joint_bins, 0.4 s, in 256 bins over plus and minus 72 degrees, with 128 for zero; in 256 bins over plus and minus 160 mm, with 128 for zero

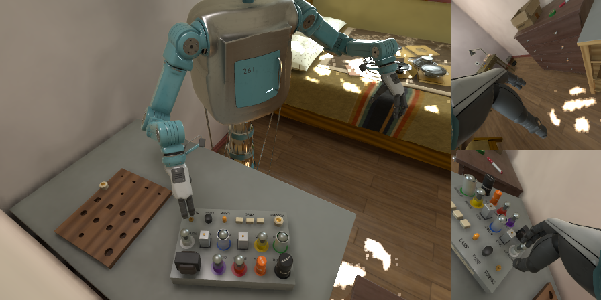R joints 2 32 17 119 24 -86 17, 418 -429 170, 1 -1 -100, 95 -30 1, 38, tips 15 20 125, 24 73 126, 7 73 126. L joints -9 55 18 121 51 -74 17, 397 423 205, 0 0 -100, -100 0 0, 96, tips 15 12 123, 21 -106 124, 4 -106 125. Torso joints 436. Base. Camera 862 -517 816, -64 32 -70, 47 88 -3

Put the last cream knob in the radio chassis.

103 126 163 133 136 130 126 102 128 128 128 128 128 128 128 128 128 128 128 128 128 128 128 128 255 128 128 128 128 128 128 128 128 128 128 128 128 128
